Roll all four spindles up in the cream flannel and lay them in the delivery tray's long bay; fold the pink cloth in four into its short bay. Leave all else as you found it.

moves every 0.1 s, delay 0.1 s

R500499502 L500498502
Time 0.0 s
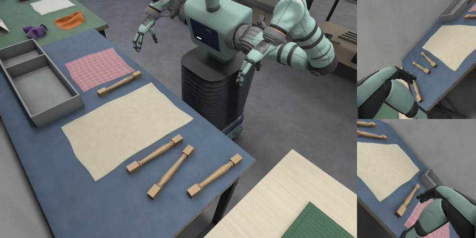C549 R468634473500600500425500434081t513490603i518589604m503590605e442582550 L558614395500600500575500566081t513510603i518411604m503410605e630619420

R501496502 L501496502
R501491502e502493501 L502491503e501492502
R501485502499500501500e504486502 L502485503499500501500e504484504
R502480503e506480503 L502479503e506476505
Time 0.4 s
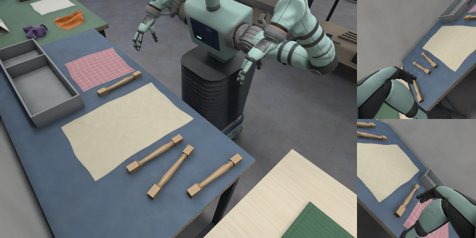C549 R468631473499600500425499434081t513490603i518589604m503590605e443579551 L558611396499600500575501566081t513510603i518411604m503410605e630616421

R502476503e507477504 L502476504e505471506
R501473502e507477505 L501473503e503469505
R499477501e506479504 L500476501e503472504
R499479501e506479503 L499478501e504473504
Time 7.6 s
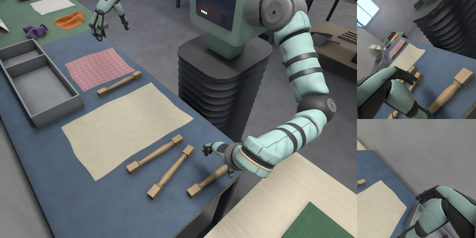C549 R453585409500600500423500436071t513497605i518581606m503582605e444528494 L531650335500600500559500419071t513503605i518419606m504418605e597617360

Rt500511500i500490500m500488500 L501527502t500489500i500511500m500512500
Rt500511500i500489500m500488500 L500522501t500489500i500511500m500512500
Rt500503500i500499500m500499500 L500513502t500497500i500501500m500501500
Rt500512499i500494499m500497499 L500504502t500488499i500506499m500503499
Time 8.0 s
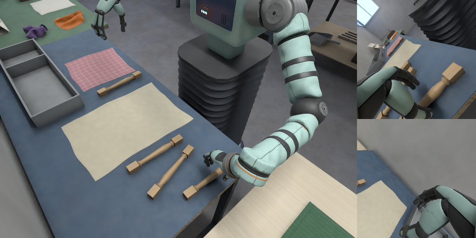C549 R453585409500600500423500436049t513509605i518570606m503570605e444528494 L531660335500600500559500419049t513491605i518430606m504430605e596622363

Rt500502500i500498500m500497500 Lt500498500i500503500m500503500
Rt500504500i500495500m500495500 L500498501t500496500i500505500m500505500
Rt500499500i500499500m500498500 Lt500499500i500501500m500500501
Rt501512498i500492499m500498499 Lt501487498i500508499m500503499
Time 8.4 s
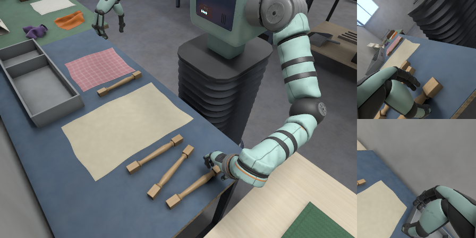C549 R453585409500600500423500436040t513513604i518566605m503566605e444528494 L531660335500600500559500419040t513487604i518434605m504433605e596622363

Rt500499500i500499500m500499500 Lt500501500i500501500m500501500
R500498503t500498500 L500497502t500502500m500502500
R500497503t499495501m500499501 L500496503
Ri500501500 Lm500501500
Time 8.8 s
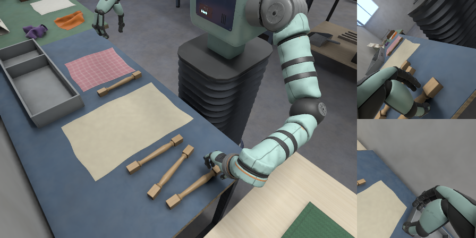C549 R453585410500600500423500436038t513514604i518565605m504565605e444528494 L531660336499600500559500419037t513485604i518436605m504435605e596622363

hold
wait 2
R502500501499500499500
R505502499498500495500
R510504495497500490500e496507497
